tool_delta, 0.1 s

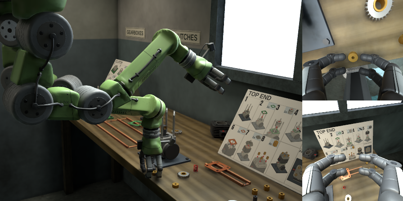R 244 218 1118, 78 59 21, 26 0 -97, 27, tips 19 -22 130, 18 22 130, -18 22 131, -18 -22 130. L 4 547 1133, -1 100 0, 26 0 -97, 30, tips 19 23 131, 18 -23 131, -18 -23 130, -18 23 130. Base. Camera 548, 0 23 97, 100 -1 0

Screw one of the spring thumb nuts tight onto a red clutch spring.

R500500500500500500501t500500500i500500500m500500499r500500500 L500500505500500500499i500500500m500500500r500500500
